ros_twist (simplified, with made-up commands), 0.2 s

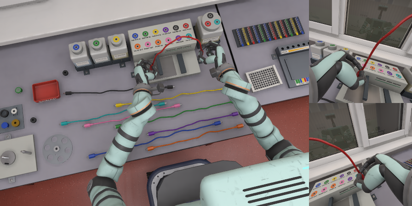R 563 -95 923, 57 64 -52, 76 -64 6, 0, tips 15 32 90, 16 46 91, 5 38 52. L 563 69 881, 49 -70 -53, -83 -55 -5, 0, tips 14 -32 90, 16 -47 91, 5 -37 52. Base. Camera 187 151 1801, 25 -6 -97, -22 -98 0

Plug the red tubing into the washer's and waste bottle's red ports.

right_twist: {linear: {x: 0.096, y: -0.017, z: -0.016}, angular: {x: 0.43, y: 0.02, z: -0.48}}
right_gripper: {position: 0.000}
right_thumb: {thumb_x: 0.000, thumb_y: 0.000, thumb_z: 0.000}
right_index: {index_x: 0.000, index_y: 0.000, index_z: 0.000}
right_middle: {middle_x: 0.000, middle_y: 0.000, middle_z: 0.000}
left_twist: {linear: {x: 0.092, y: -0.150, z: -0.017}, angular: {x: -0.46, y: 0.02, z: 0.34}}
left_gripper: {position: 0.000}
left_thumb: {thumb_x: 0.000, thumb_y: 0.000, thumb_z: 0.000}
left_index: {index_x: 0.000, index_y: 0.000, index_z: 0.000}
left_middle: {middle_x: 0.000, middle_y: 0.000, middle_z: 0.000}
cmd_vel: {linear: {x: 0.000, y: 0.000}, angular: {z: 0.00}}
